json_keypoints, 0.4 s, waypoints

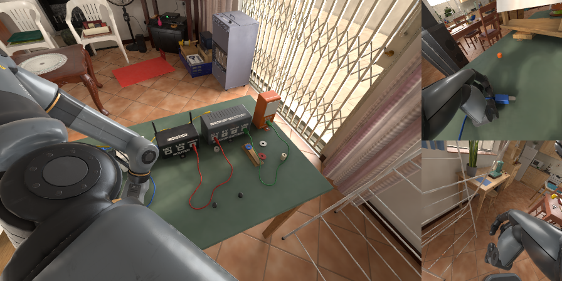R 415 -268 283, 28 -2 -96, -40 -91 -9, 7, tips 17 30 107, 25 63 109, 6 44 75, -13 40 67. L 142 395 -1, -10 27 -96, 85 53 6, 0, tips 19 -35 104, 25 -54 103, 6 -44 72, -13 -40 64. Base. Head 35 50. Camera 114 44 614, 53 37 -77, 57 -82 0
{"right": {"points": [382.1, -265.2, 398.5, 420.6, -255.4, 284.5, 409.8, -280.3, 281.9], "thumb": [17.0, 29.7, 107.2], "index": [25.4, 62.9, 109.3], "middle": [5.6, 43.9, 74.9], "ring": [-13.1, 39.9, 66.5]}, "left": {"points": [154.2, 363.6, 114.4, 150.3, 400.8, -0.1, 133.3, 390.2, -1.2], "thumb": [18.9, -35.1, 103.8], "index": [24.7, -54.1, 102.8], "middle": [5.6, -44.0, 72.0], "ring": [-13.2, -40.4, 64.2]}, "base": [0.0, 0.0, 0.000], "head": [0.611, 0.874]}

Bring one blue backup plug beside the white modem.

{"right": {"points": [381.8, -265.4, 398.9, 420.4, -255.5, 284.9, 409.4, -280.6, 282.3], "thumb": [17.1, 29.2, 107.5], "index": [25.2, 62.7, 108.9], "middle": [5.6, 44.0, 74.8], "ring": [-13.3, 40.1, 66.3]}, "left": {"points": [154.5, 364.0, 170.5, 157.0, 405.2, 56.5, 127.0, 386.5, 54.6], "thumb": [16.7, -25.1, 107.3], "index": [25.8, -68.8, 109.8], "middle": [5.6, -44.0, 75.4], "ring": [-13.2, -40.4, 66.4]}}
